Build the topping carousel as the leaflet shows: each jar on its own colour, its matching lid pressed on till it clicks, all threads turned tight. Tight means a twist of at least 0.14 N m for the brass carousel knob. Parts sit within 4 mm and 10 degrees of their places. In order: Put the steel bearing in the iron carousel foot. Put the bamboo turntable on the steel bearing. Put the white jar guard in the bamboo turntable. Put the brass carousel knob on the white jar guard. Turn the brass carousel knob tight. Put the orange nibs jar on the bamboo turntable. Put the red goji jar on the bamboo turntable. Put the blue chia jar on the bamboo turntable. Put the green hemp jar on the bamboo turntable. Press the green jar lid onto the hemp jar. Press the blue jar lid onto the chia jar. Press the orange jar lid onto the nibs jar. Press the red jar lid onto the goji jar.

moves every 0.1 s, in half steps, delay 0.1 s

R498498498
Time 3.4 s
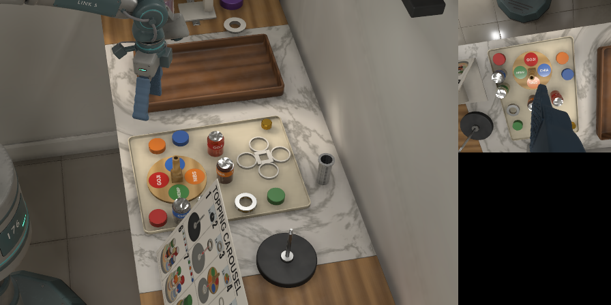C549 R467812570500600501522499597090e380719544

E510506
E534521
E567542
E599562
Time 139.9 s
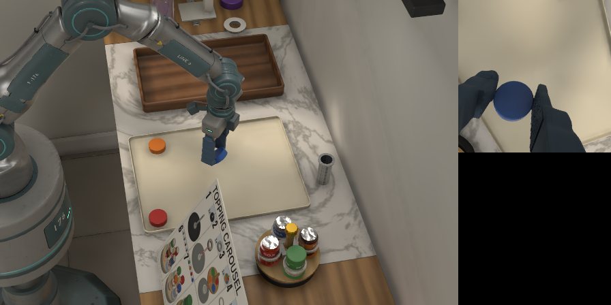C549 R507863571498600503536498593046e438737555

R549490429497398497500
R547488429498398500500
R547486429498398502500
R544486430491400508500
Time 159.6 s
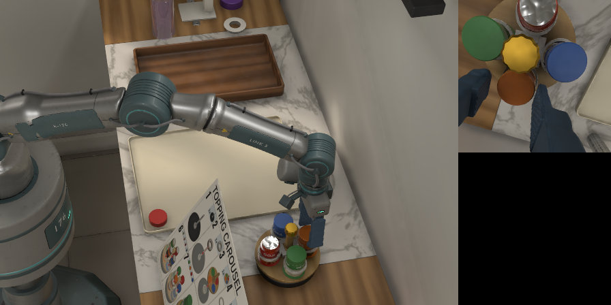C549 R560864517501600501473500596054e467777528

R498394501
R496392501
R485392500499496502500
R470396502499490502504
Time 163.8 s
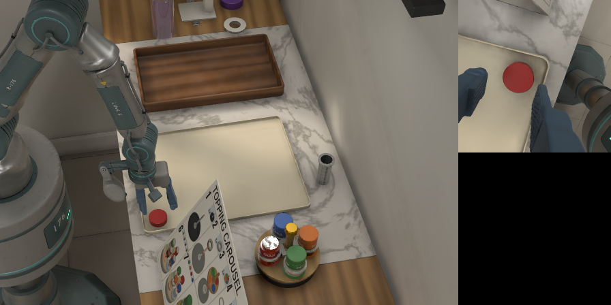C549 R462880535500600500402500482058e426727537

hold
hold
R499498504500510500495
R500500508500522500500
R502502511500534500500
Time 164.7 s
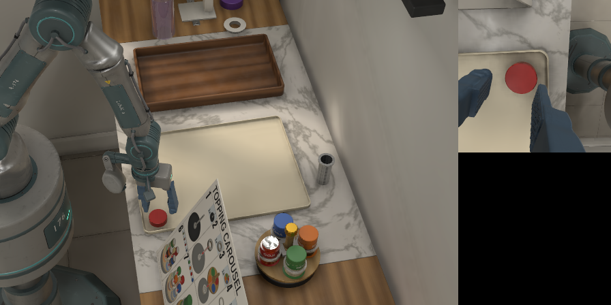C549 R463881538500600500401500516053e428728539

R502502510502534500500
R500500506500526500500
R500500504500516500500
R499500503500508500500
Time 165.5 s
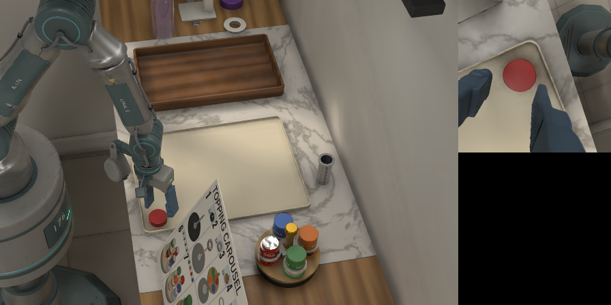C549 R464882541500600500411499545053e430729540

R497532499499496498500
R500536500
R502526499
R499512498
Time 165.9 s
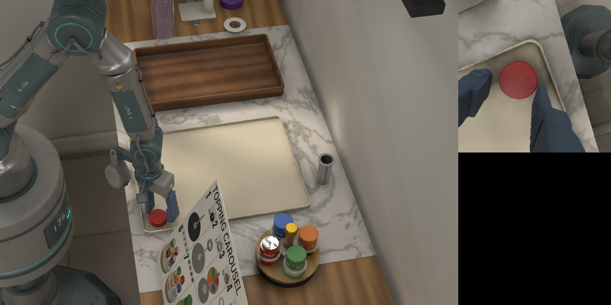C549 R464889540500600500410500544053e435733540

R497502499
hold
R497498499500500500460
R497498499500500500460
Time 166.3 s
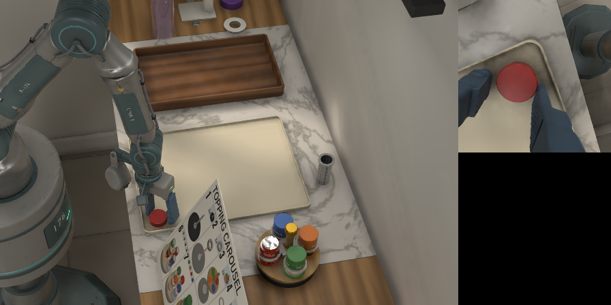C549 R464890540500600500410500544053e437735540

R497498499500500500460
R498498501500500500460
R498498501502500499490
R497498499502500499490
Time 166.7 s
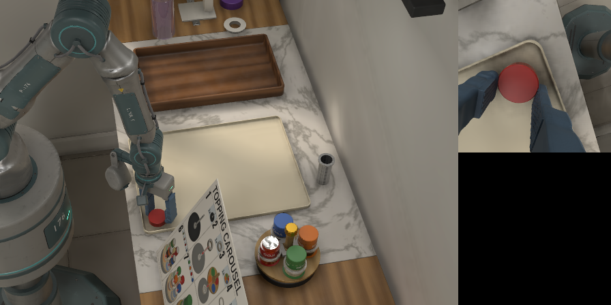C549 R464890540500600500410500544045e437735540

R499498498500500500490
hold
hold
hold
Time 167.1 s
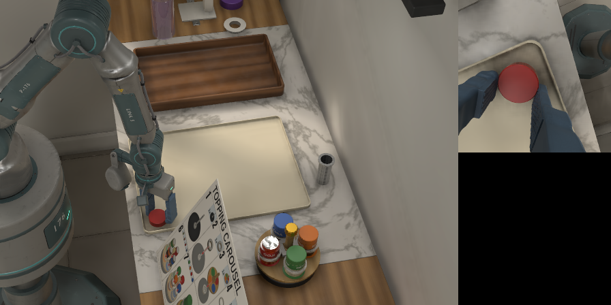C549 R464890540500600500410500544045e437735540

hold
R497478499
R497452499
R497424499
R497404499
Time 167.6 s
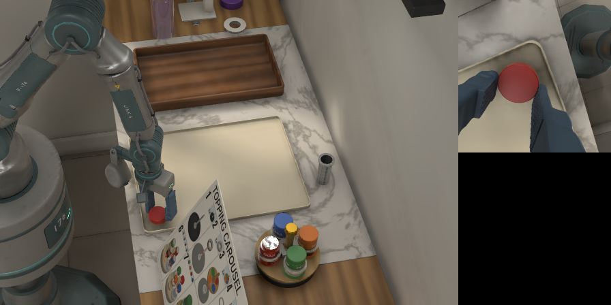C549 R464883540500600500410500544045e428728540

R500394500500502500500
R502390499
R501388497498504501500
R503388496498506501500
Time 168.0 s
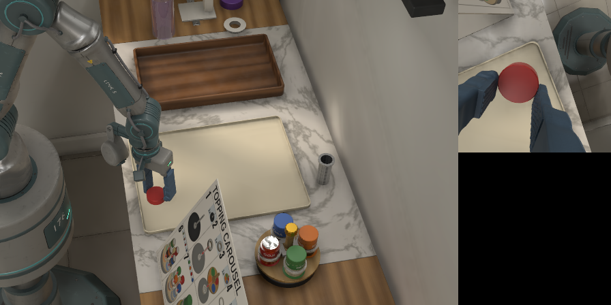C549 R464863540501600501410501545045e411720541

R504388495501508502500
R509388495501512502500
R511390492500520500500
R518396487500530500500
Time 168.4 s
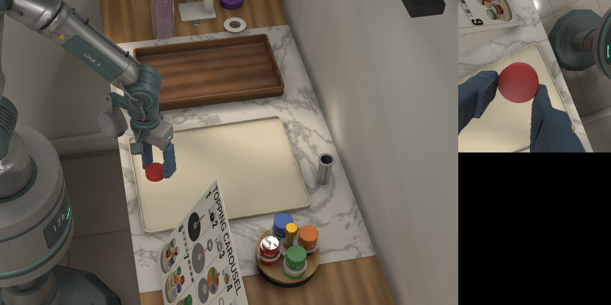C549 R466836539501600500414500552045e389713541

R534424478500558500500
R551456468501586502500
R561478463501598501500
R561486463500600500500
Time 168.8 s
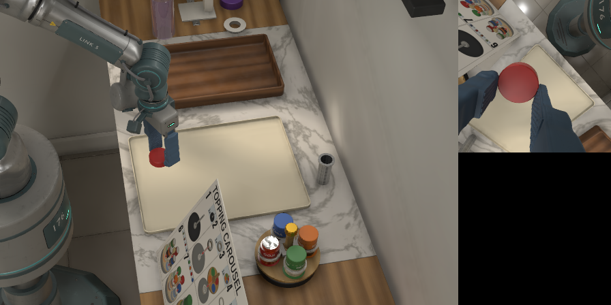C549 R473822535500600501442500581045e389714540

R557488462498600499500
R557488462499602498500
R558488461498602498500
R559488461498602498500
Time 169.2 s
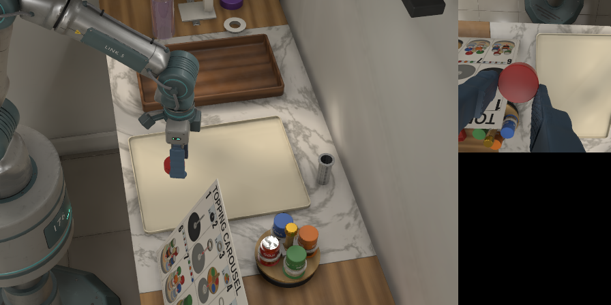C549 R486819527500600501515499599045e401716537

R559488462499602498500
R557488463499600498500
R556486463500600500500
R556486462503602500500
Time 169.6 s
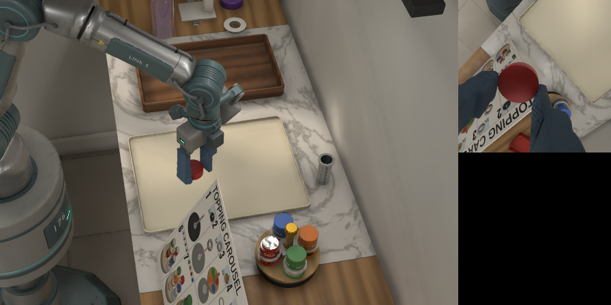C549 R500817518500600500580500561045e412720534

R559488462504602497500
R560488462505600497500
R558488464506600496500
R558488465505602495500
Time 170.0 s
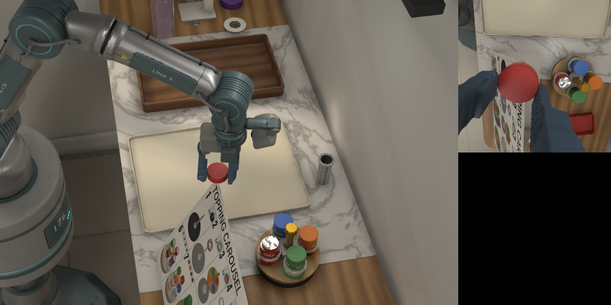C549 R513815510501600504599500488045e423726529

R557488462504602494500
R557492463503598494500
R549518468502584496500
R537548476501566496500
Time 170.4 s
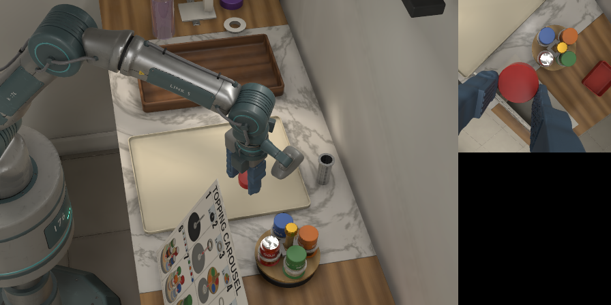C549 R526813502507600505563500422045e432733524

R524570486500542496500
R510576493499522497500
R503576499499512497500
R500570500501508498500
